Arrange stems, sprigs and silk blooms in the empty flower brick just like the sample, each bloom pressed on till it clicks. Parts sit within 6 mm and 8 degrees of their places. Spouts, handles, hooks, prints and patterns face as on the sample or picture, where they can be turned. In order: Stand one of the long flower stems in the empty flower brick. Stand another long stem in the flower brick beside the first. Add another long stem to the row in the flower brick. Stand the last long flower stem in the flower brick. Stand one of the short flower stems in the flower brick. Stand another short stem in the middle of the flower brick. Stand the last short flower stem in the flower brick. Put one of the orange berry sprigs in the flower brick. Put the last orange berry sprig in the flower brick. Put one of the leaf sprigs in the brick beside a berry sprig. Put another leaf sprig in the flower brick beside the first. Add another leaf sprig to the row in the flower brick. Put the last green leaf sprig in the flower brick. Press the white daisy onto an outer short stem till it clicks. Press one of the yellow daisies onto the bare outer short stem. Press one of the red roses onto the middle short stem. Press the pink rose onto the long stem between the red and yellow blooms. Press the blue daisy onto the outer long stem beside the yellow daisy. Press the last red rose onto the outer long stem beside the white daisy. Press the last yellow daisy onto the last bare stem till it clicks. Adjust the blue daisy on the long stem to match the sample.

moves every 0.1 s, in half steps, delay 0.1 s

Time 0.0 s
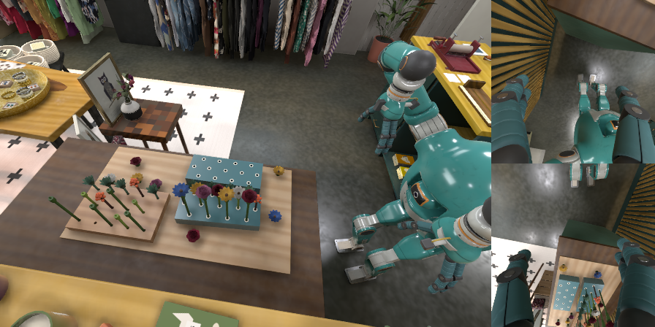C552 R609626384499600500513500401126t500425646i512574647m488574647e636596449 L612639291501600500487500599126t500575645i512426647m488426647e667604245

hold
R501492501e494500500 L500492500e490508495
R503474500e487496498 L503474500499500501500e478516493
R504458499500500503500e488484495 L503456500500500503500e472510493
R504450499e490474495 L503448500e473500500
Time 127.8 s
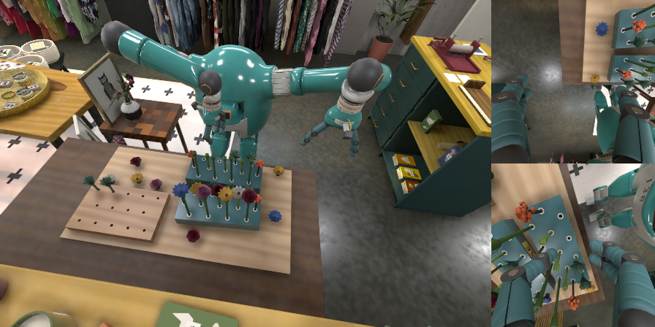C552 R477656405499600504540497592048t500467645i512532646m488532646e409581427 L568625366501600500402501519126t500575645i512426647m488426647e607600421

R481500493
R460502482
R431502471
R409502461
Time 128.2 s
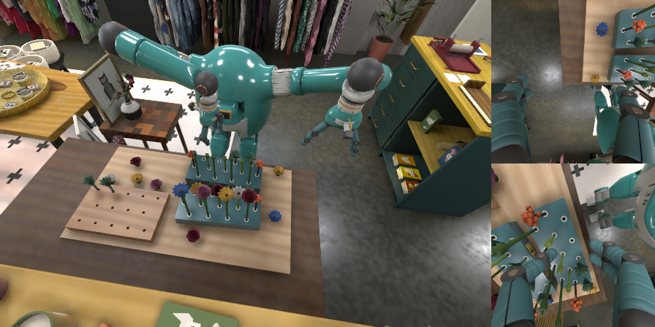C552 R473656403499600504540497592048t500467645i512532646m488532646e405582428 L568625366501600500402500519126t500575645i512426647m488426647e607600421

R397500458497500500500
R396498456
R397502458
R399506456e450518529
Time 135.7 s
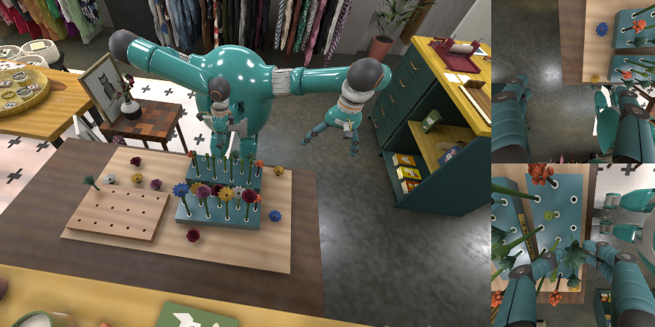C552 R484660400500600500507500600027t500479645i512522646m488523646e415585422 L568625366501600500402501519126t500575645i512426647m488426647e607600421

R482528500507500496500
R489532499
R494528500501500499500
R499520501
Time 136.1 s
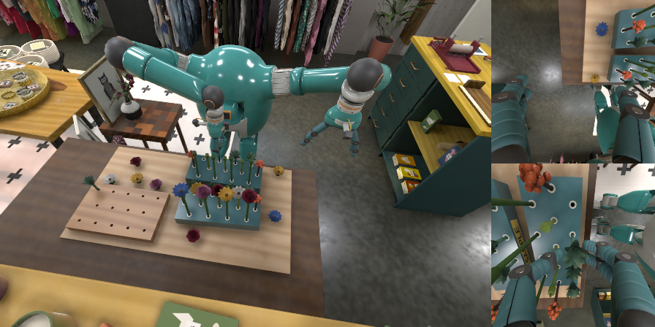C552 R480667400502600504507496600027t500479645i512522646m488523646e411589421 L568625366501600500402501519126t500575645i512426647m488426647e607600421

hold
hold
hold
R500516500e504500499
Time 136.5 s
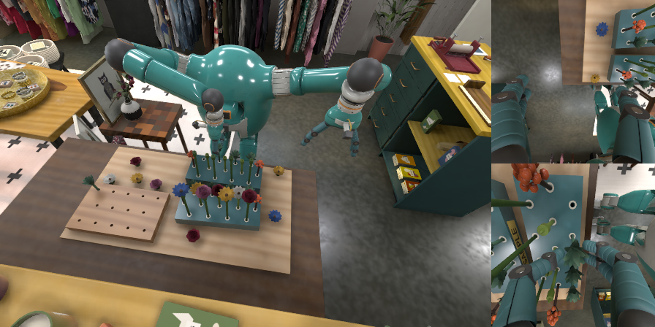C552 R480668400502600504507496600027t500479645i512522646m488523646e410590420 L568625366501600500402501519126t500575645i512426647m488426647e607600421

R500530500501500501500t500505499i500496499m500495499
R500534500t500502500i500498500m500498500
R500530500501500501500t500499500i500501500m500501500
R499518501t500498500i500502500m500502500
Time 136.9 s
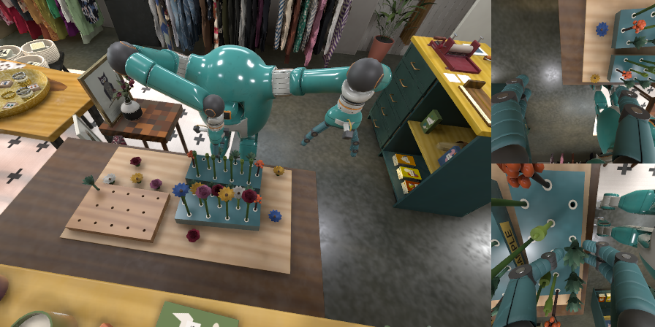C552 R481674400501600505507495600028t500478645i512522646m488524646e412591419 L568625366501600500402501519126t500575645i512426647m488426647e607600421

Rt500497500i500504500m500503500
Rt500496500i500504500m500504500
R500498500t500492500i500508500m500508500
R499482499t500493500m500506500
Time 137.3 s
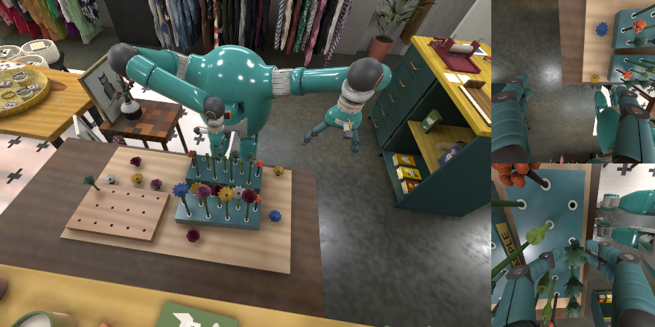C552 R480676401501600505507495600036t500474645i512526646m488528646e412592418 L568625366501600500402501519126t500575645i512426647m488426647e607600421

R497462497500498500500t500495500m500503500
R482438498500492500500
R460422498500484500500
R432432496499478499500t500499500
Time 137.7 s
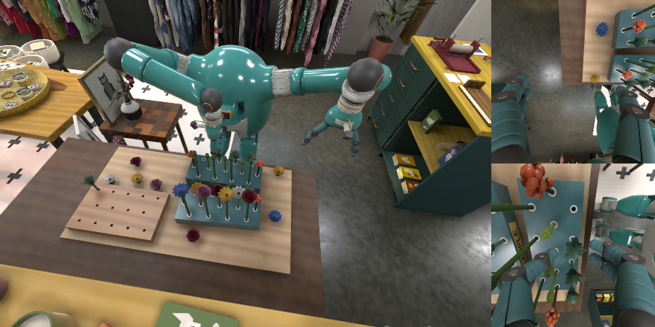C552 R477665400501600505502495600047t500468645i512532646m488532646e410589421 L568625366501600500402500519126t500575645i512426647m488426647e607600421

R411454494499474499500
R400472491499472501500e423504543
R397484488499470501500e425508546
R397492485500468500500
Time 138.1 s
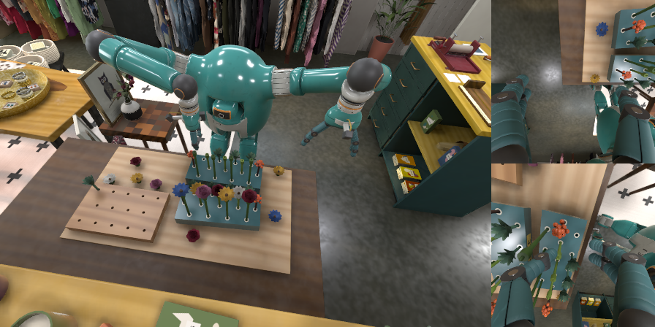C552 R458656398500600504482497598048t500467645i512532646m488532646e394588429 L568625366501600500402500519126t500575645i512426647m488426647e607600421

R398496479500466500500
R400496469499464501500
R401498462499464501500
R403500458497464500500
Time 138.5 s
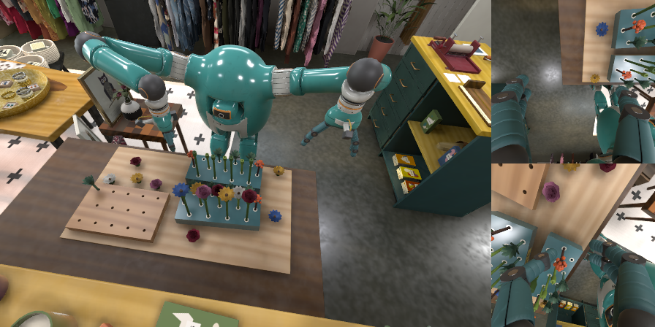C552 R435655393500600503458497591048t500467645i512532646m488532646e379594438 L568625366501600500402501519126t500575645i512426647m488426647e607600421

R405500454497464500500e471520521
R406502453499466501500e478516517
R406502453499468501500e482518510
R405506454499472499500e486520505
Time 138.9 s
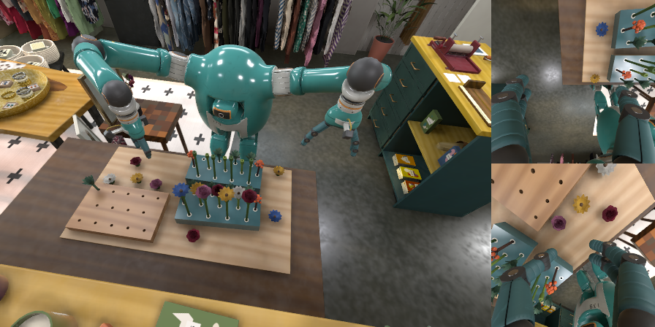C552 R414655383499600502436498577048t500467645i512532646m488532646e372599443 L568625366501600500402501519126t500575645i512426647m488426647e607600421

R403502455497474500500
R402506459499478501500
R401504462497484500500
R400508464497492500500
